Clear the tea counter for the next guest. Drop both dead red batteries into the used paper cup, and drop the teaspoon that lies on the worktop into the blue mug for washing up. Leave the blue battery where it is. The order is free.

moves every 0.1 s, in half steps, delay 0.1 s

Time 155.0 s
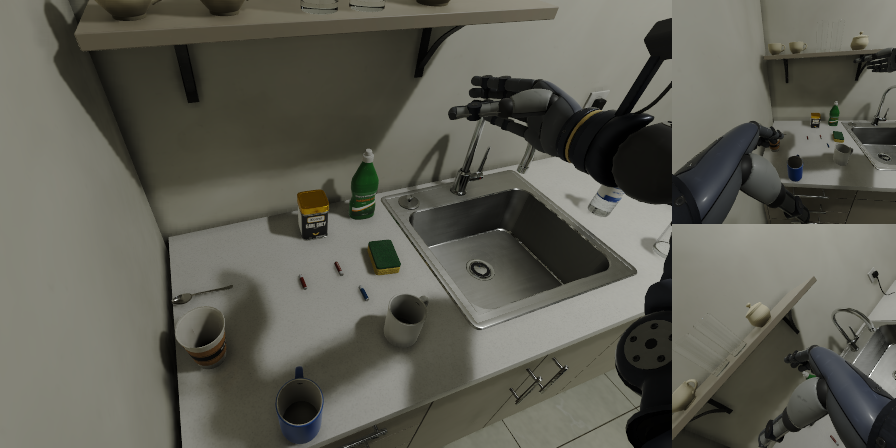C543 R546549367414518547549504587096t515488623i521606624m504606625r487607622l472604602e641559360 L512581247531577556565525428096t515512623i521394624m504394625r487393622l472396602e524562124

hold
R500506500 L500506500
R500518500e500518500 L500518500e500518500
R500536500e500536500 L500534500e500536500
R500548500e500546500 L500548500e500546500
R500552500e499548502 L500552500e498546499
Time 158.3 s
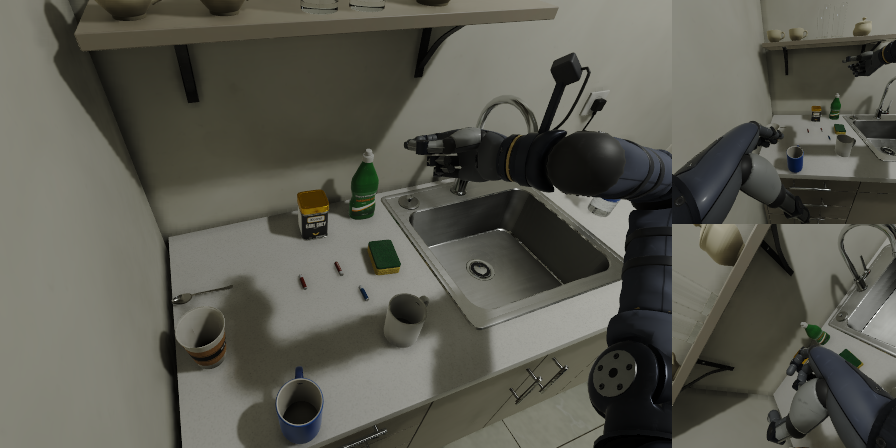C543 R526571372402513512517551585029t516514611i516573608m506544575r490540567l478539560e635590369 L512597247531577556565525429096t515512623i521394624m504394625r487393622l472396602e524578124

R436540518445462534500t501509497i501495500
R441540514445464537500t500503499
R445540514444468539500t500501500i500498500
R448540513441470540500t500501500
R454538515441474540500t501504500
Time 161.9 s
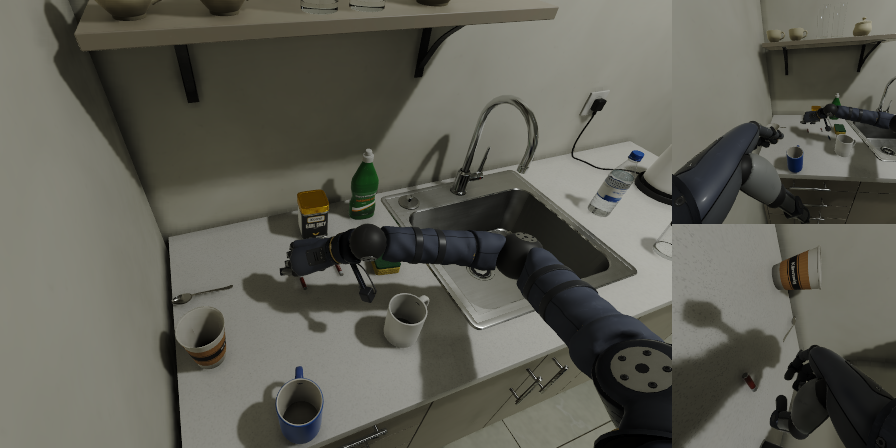C543 R486667393477576561407500464013t517527606i517566607m506544574r490540566l478539560e598634375 L512597247531577556565525429096t515512623i521394624m504394625r487393622l472396602e524578124

R500538504
R500548504498500499500
R501550503
R501544503
R502534501
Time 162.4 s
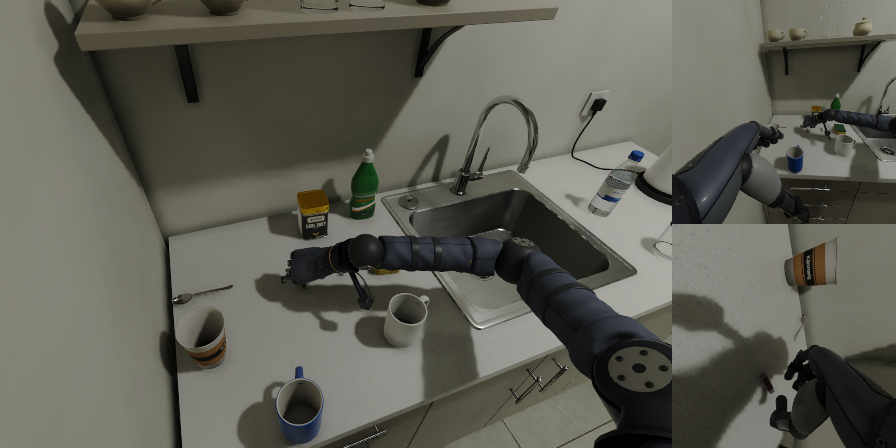C543 R486679395477576561407500465013t517527606i517566607m506544574r490540566l478539560e598638374 L512597247531577556565525429096t515512623i521394624m504394625r487393622l472396602e524578124

R500526500
R500518500
R500512500
hold
Rt501500501
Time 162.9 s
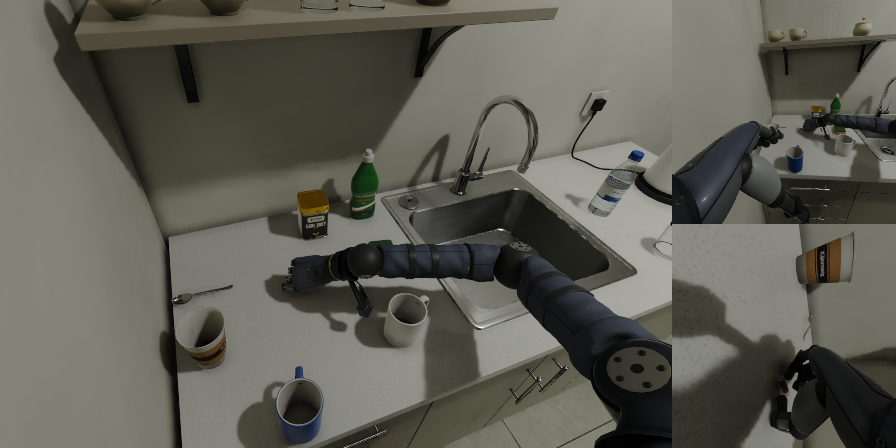C543 R486682395477576561406500465013t517527606i517566607m506544574r490540566l478539560e598639373 L512597247531577556565525429096t515512623i521394624m504394625r487393622l472396602e524578124

Ri500501501
R501508498
Rt501504501i500497501
Rt501505500i501496500
R500506500i501495500
Ri501495500
R502504501i500495500
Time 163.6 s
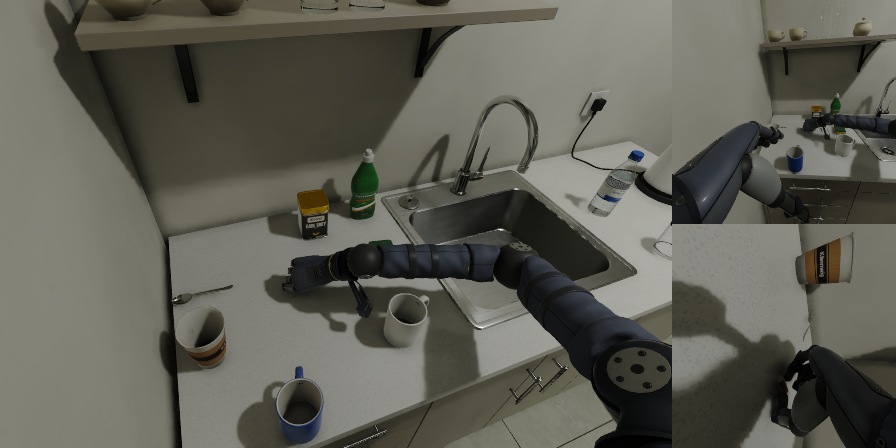C543 R486682395477576561407500464006t517532606i518563607m506543574r490540566l478539560e598639373 L512598247531577556565525429096t515512623i521394624m504394625r487393622l472396602e524578124

Rt500501500i500495500
Rt500502500i500495500
Rt500503500i500495500
Rt500503500i500495500
Rt500503500i500495500
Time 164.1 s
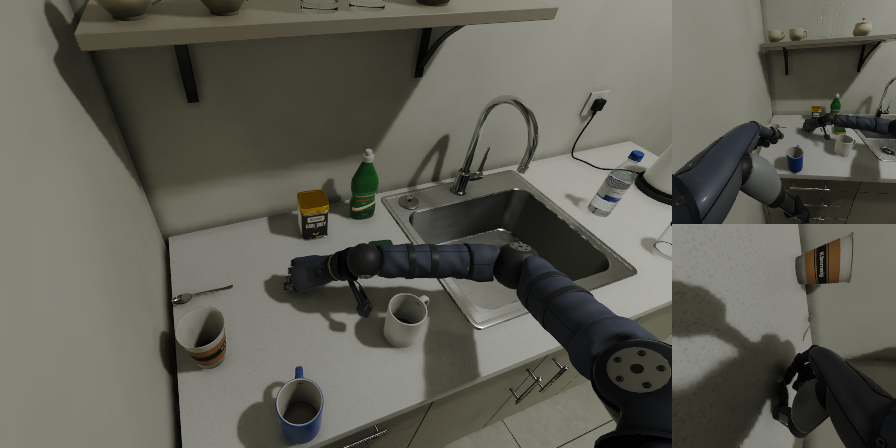C543 R486682394477576561407500464000t517535606i518557608m506543574r490540566l478539560e598639373 L512597247531577556565525429096t515512623i521394624m504394625r487393622l472396602e524578124

Rt500499500i500499500
Rt501501498i501498498m500500499r500500498l501500498
Rt501502498i501497498m500500497r500500497l501500497
Rt501504498i501496498
Rt500503499m500500497r500500497l501500497
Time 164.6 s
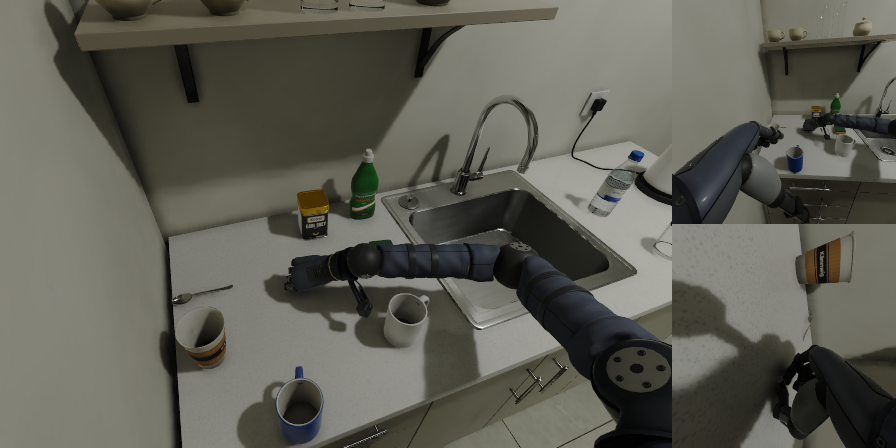C543 R486682395477576561407500465000t518535606i519556607m506543571r490540563l479539557e598639373 L512597247531577556565525429096t515512623i521394624m504394625r487393622l472396602e524578124

Rm500500497r500500497
Rm500500497r500500497l500500498
R500500500500500500500m500500497r500500497l500500498
R500494500
R503488499m500500497r500501498l500501498
R501472498t500502499i500498499m500501498l500501499
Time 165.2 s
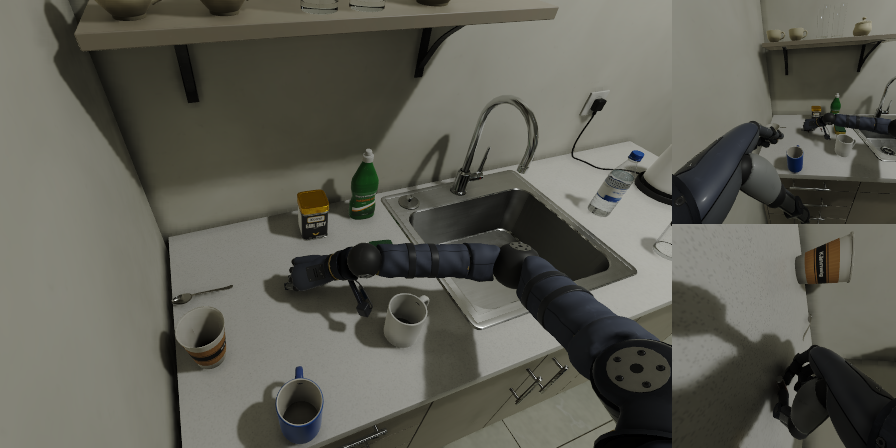C543 R486681395477576561406500465000t518535606i519556607m506544566r491540559l479539553e599639374 L512598247531577556565525428096t515512623i521394624m504394625r487393622l472396602e524578124

R496456495m500501500l500501500
R490440489500498500500r499501501
R483430481500494500500m500500502l500500501
R474422470502484501500t500502500l500500501
R463420457502474501500
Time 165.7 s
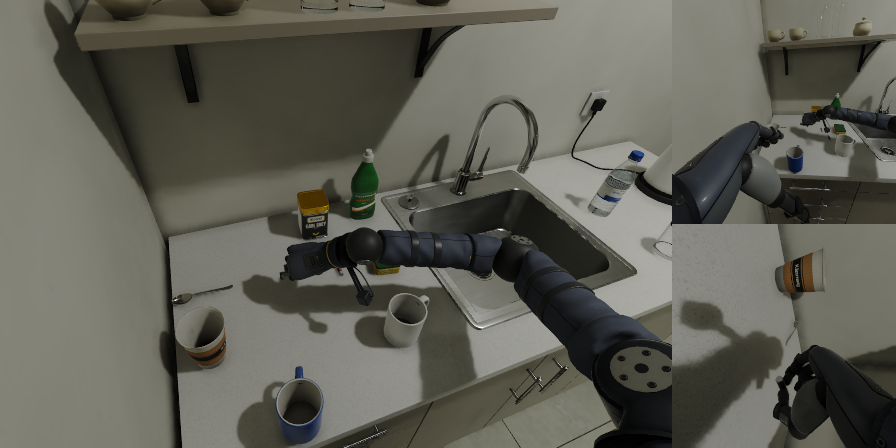C543 R482663389472576559410500457000t517535606i519556607m506544567r490542560l478540554e596634375 L512597247531577556565525429096t515512623i521394624m504394625r487393622l472396602e524578124

R450426442502462501500
R441438435502454501500
R435452429501450503500
R433466425502448504500
R431478424502450504500r500500501
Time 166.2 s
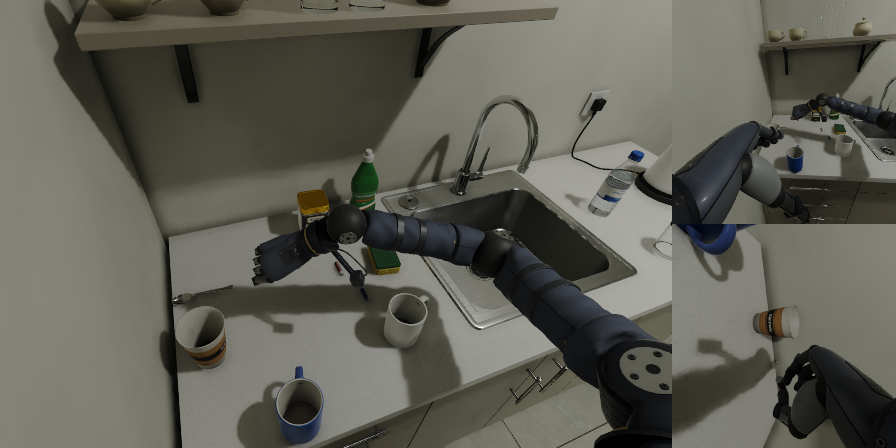C543 R466650372450574545433499426000t517535606i519556607m506544567r490542560l478540554e581632373 L512597247531577556565525429096t515512623i521394624m504394625r487393622l472396602e524578124

R428488422503452502500t500503498i500497499
R426500421503454502500r500500499
R426510421501460503500t500502499i500498499r500500499
R434516431501472503500t501502499
R448518443502480501500r500500501
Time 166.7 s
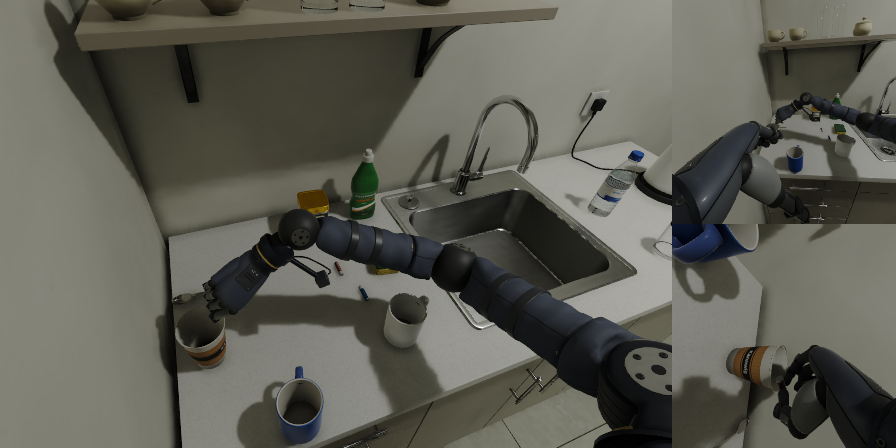C543 R446650350435573523466500406000t517535606i519556608m506544567r490542560l478540554e559633364 L512598247531577556565525429096t515512623i521394624m504394625r487393622l472396602e524578124

R465516461502488501500
R479510476
R492506490
hold
hold
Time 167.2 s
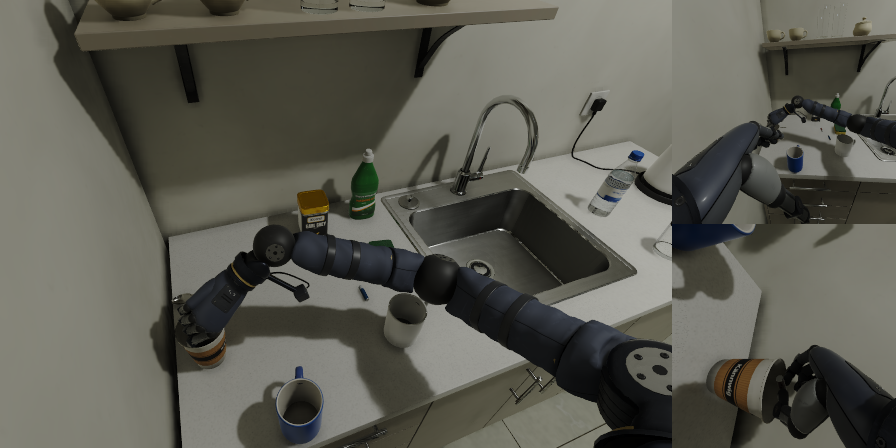C543 R441653344434572520471500404000t518535606i519556608m506544567r490541560l478540554e553634359 L512597247531577556565525429096t515512623i521394624m504394625r487393622l472396602e524578124

hold
R500498500t500501500i500499500
Rt500501500i500499500
Rt500498500i500502500
Rt500497500i500503500
Rt500496500i499504500
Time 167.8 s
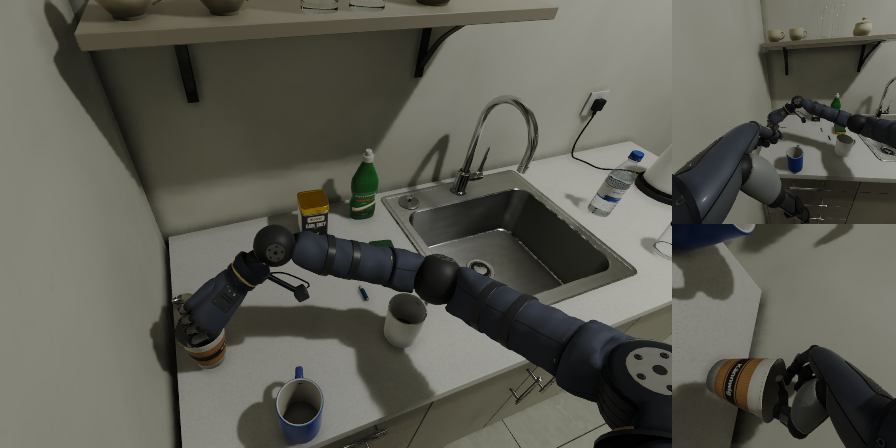C543 R441652344434572521471500404002t518534606i519558608m506544567r490541560l478540554e554634359 L512597247531577556565525429096t515512623i521394624m504394625r487393622l472396602e524578124

Rt500493500i499508500m500500502r500500502l500500501
Rt500495500l501499503
Rm500500502r500500502l501499504
Ri500502500m500499505r500500502l501499503
Rr500500502l500500502
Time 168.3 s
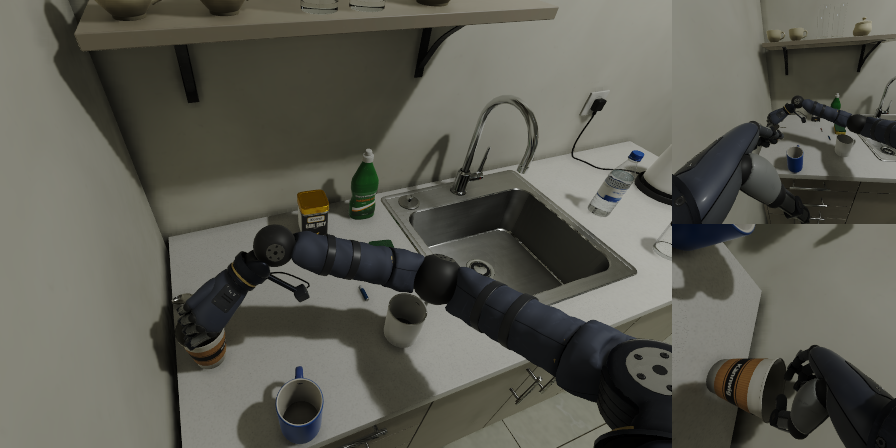C543 R441652344434572521471500404012t518528606i518566608m506544571r490541563l479539558e554634359 L512597247531577556565525429096t515512623i521394624m504394625r487393622l472396602e524578124

R506498506r500500502
R515494514l500500501e515492514
R530490527498504499500r500499501
R551482544497510498500r500499501
R569480560496516495500
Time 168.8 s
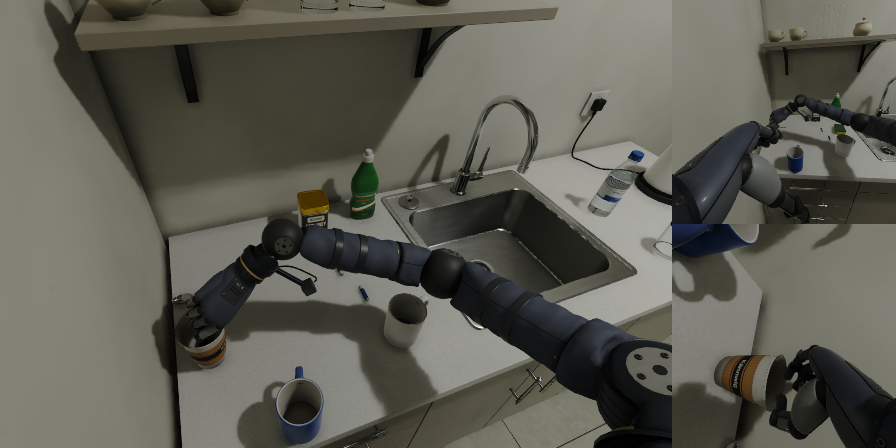C543 R447650350435573522467500406012t518528606i518567608m506543574r490541565l479539559e560633364 L512598247531577556565525429096t515512623i521394624m504394625r487393622l472396602e524578124

R579478570492522493500
R585484576492528490500
R587488577492532490500
R585492576492536490500
R583496575490538489500e581478525
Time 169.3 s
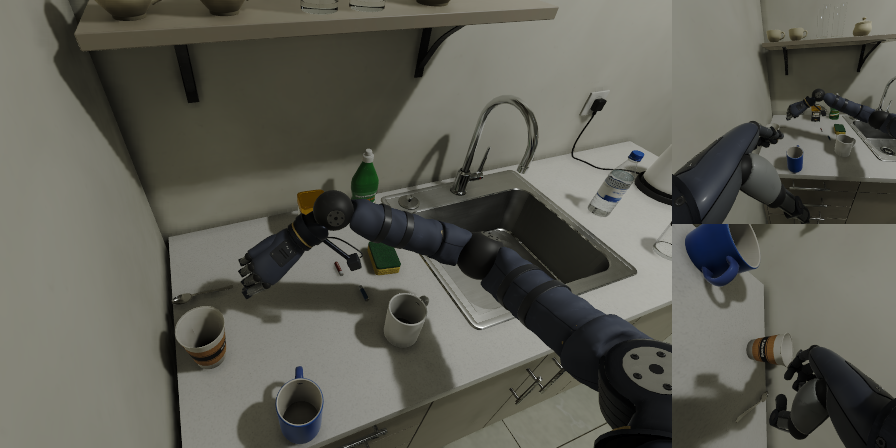C543 R472646373450580534440496420012t518528606i518567608m506543574r490540566l479539559e582630374 L512597247531577556565525428096t515512623i521394624m504394625r487393622l472396602e524578124

R583502575488538488500e581474520
R582508577488538488500
R580514576490540489500
R579522575490540489500
R578536572490538489500
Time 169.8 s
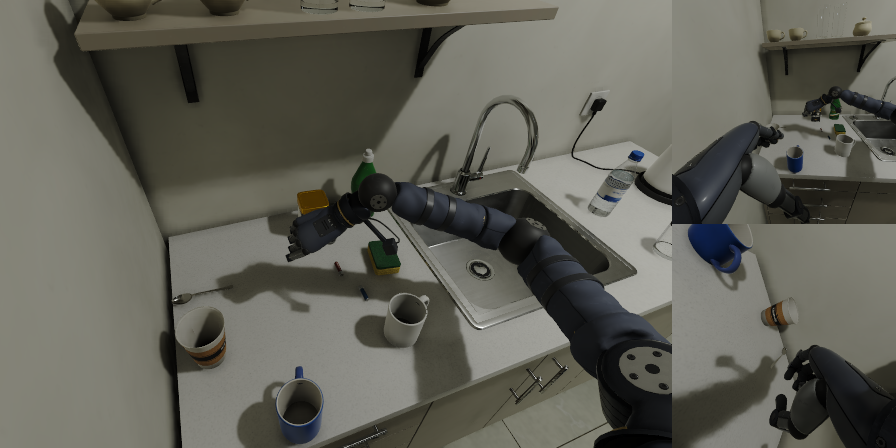C543 R493650392470587540417497444012t518528606i518567608m506543574r490540566l479539559e602625378 L512597247531577556565525428096t515512623i521394624m504394625r487393622l472396602e524578124

R574548567490536489500
R561556557493530491500
R546562544497518493500
R529556526498508496500
R515542514
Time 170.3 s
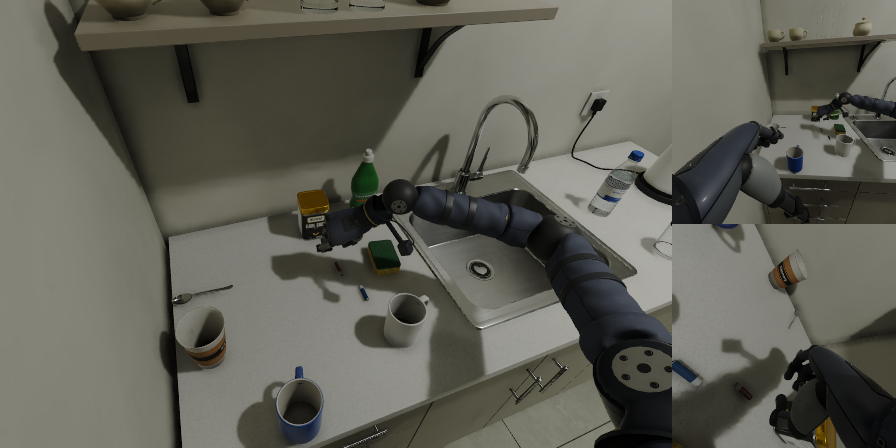C543 R508664405485591539407500464012t518528606i518567608m506543574r490540566l479539559e613623377 L512597247531577556565525429096t515512623i521394624m504394625r487393622l472396602e524578124

R506524506
hold
hold
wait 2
R499510497
R499520497
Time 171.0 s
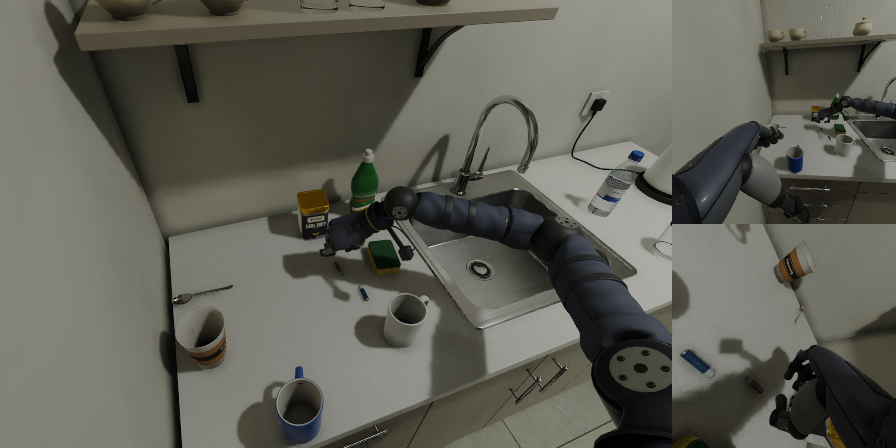C543 R509667406485591539407500464012t518528606i518567608m506543574r490540566l479539559e614624377 L512597247531577556565525429096t515512623i521394624m504394625r487393622l472396602e524578124

R500536496
R502546497
R501548498
R500542500
R501534498
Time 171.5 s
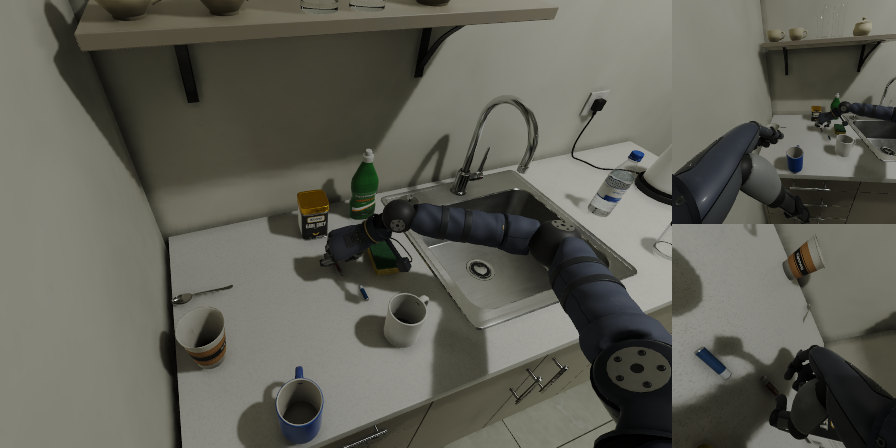C543 R509678405485591539407500464012t518528606i518567608m506543574r490540566l479539559e614627376 L512597247531577556565525429096t515512623i521394624m504394625r487393622l472396602e524578124

R501524498
R500516500
R500510500
R500506500
hold
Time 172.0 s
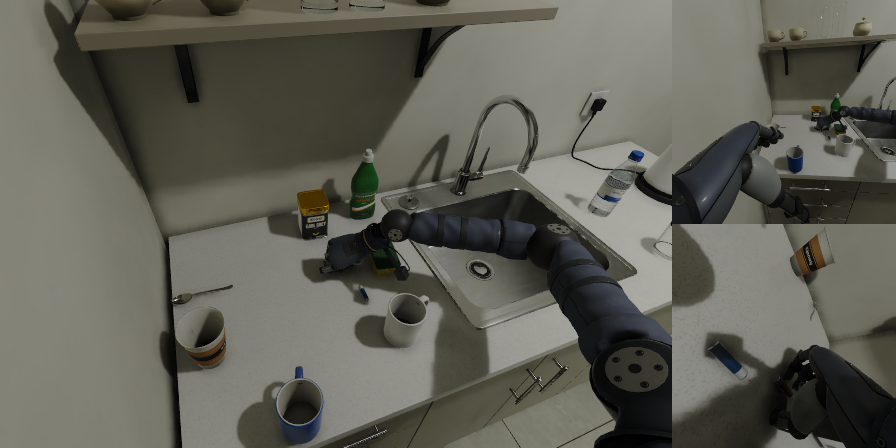C543 R509683405484591539407500464012t518527606i518566607m506543574r490540566l479539559e613628376 L512597247531577556565525429096t515512623i521394624m504394625r487393622l472396602e524578124

hold
Rt500505501i500496501
hold
Rt500504500i501495500
Rt500502500i501495500
Ri501495500
